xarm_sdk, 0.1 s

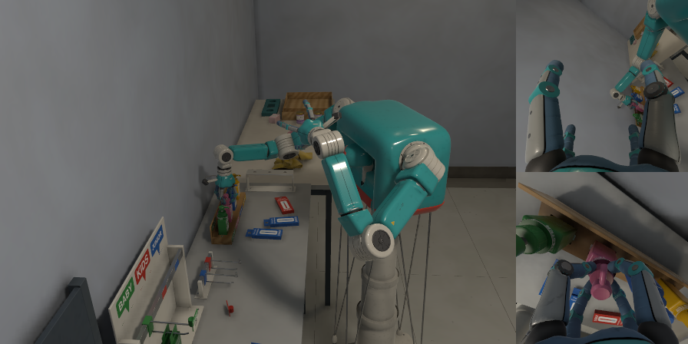R 537 -388 947, 2 1 -100, -59 -81 -2, 26, tips 0 -20 121, 19 0 122, 0 19 122, -20 0 122. L 348 71 1419, 3 -100 -7, -97 -1 -22, 126, tips 0 73 123, 73 0 123, 0 -73 123, -73 0 123. Base. Camera 817 1456 1956, -20 -88 -43, -97 25 -5
right.set_servo_cartesian([537.5, -388.1, 947.1, -178.9, -0.4, -36.1])
right.set_gripper_position(175)
right.move_thumb(0.0, -20.0, 121.3)
right.move_index(19.4, 0.0, 121.6)
right.move_middle(0.0, 19.3, 121.8)
right.move_ring(-19.8, 0.0, 121.9)
left.set_servo_cartesian([348.3, 70.7, 1418.5, -107.2, -76.4, -161.8])
left.set_gripper_position(850)
left.move_thumb(0.0, 72.7, 123.1)
left.move_index(72.8, 0.0, 123.1)
left.move_middle(0.0, -72.8, 123.1)
left.move_ring(-72.8, 0.0, 123.1)
base.move(0.0, 0.0, 0.0)

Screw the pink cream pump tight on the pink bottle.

right.set_servo_cartesian([537.2, -388.9, 947.5, -178.9, -0.4, -40.6])
right.set_gripper_position(86)
right.move_thumb(0.0, -21.0, 121.3)
right.move_index(20.4, 0.0, 121.6)
right.move_middle(0.0, 20.3, 121.8)
right.move_ring(-20.8, 0.0, 122.0)
left.set_servo_cartesian([347.8, 70.1, 1418.8, -107.2, -76.4, -161.8])
